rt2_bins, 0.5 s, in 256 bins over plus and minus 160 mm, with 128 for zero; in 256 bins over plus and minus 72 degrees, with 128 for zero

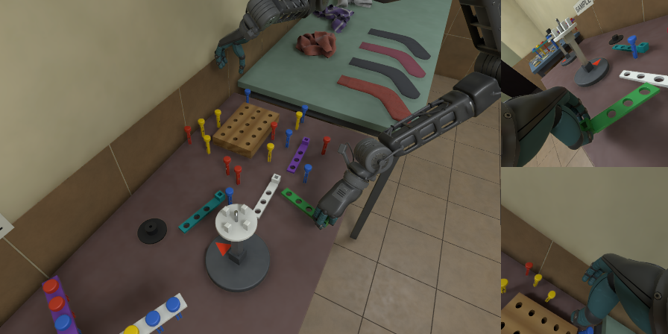R 282 -210 248, 0 0 -100, 57 -82 0, 60, tips 15 9 124, 21 84 125, 4 84 125, -12 85 122. L 252 339 61, -1 0 -100, -97 -23 1, 18, tips 15 -31 124, 23 -64 125, 6 -64 125, -10 -42 56. Base. Camera 668 667 797, -32 -59 -74, -89 46 2

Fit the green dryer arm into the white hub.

0 128 128 128 128 128 128 96 128 128 128 128 128 128 128 128 128 128 128 128 159 127 186 129 127 94 246 128 128 128 128 128 128 128 128 128 128 128 128 128 128 128
